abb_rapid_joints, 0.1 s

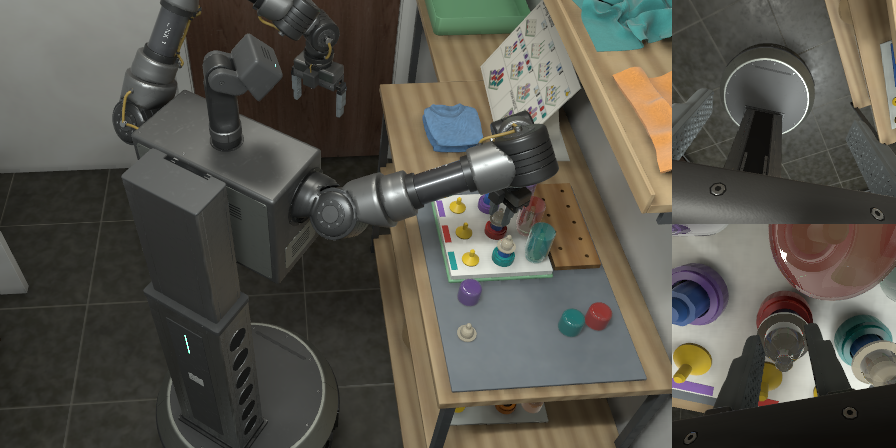R joints -42 129 18 107 -53 18 -22, 457 -494 97, 0 0 -100, -41 -91 0, 34. L joints 152 -4 -123 110 -31 46 -149, 387 -9 286, 0 0 -100, 0 -100 0, 110. Torso joints 673. Base. Camera -781 -737 1458, 56 32 -76, 52 -85 2
T_ROB_R: MoveAbsJ [-41.6,128.8,17.8,107.0,-52.9,18.2,-22.5], vmax, fine, tool0;
T_ROB_R: g_MoveTo 34.1;
T_ROB_L: MoveAbsJ [152.2,-3.9,-122.7,110.4,-31.2,46.2,-148.9], vmax, fine, tool0;
T_ROB_L: g_MoveTo 110.0;
Set_torso [673.3];
Set_base [0.0,0.0,0.0];

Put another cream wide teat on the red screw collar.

T_ROB_R: MoveAbsJ [-41.5,128.7,17.7,107.1,-52.9,18.1,-22.5], vmax, fine, tool0;
T_ROB_R: g_MoveTo 48.5;
Set_base [0.0,0.1,0.0];
